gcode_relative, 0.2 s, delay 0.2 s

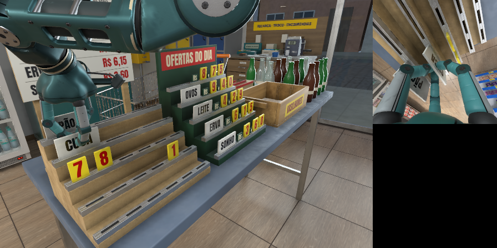R 559 203 160, 15 -1 -99, -44 90 -8, 0, tips 0 -7 148, 11 6 150, -5 3 148. Camera 113 375 354, 60 -71 -38, -77 -63 -3

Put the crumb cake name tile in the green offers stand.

G91 G1 X0.3 Y-7.8 Z27.0 A0.1 B-0.1 C0.0 S29.0
